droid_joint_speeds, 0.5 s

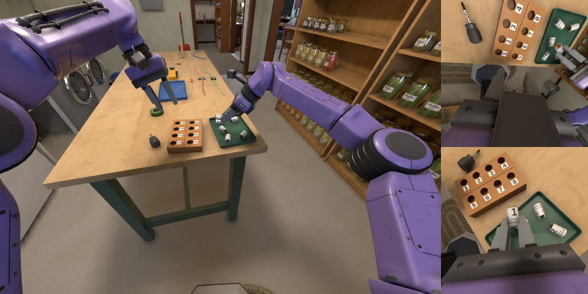R joints 108 24 84 60 104 81 -62, 658 -45 82, 19 59 -78, 95 -31 -1, 19. L joints 142 3 16 48 43 -115 61, 592 140 181, -2 -31 -95, 21 -93 30, 40. Torso joints 486. Camera 133 -4 411, 74 -3 -68, -5 -100 0

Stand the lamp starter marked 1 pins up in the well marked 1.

[-0.36, 0.13, 0.36, 0.50, 0.22, -0.80, 0.32, 1.00, -0.07, 0.15, 0.02, 0.14, 0.11, 0.39, -0.04, 0.57, 0.000]
